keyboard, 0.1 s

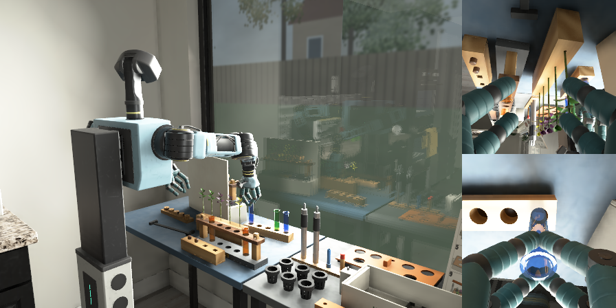R 85 531 1660, 6 99 9, -80 0 60, 0, tips 19 -6 130, 19 6 130, -19 5 131, -19 -4 131. L -240 472 1685, 57 74 -35, 52 0 85, 39, tips 19 28 131, 19 -28 131, -19 -27 131, -19 27 131. Base. Camera 673, 0 18 98, 100 2 0

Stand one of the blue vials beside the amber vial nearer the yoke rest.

R> r19
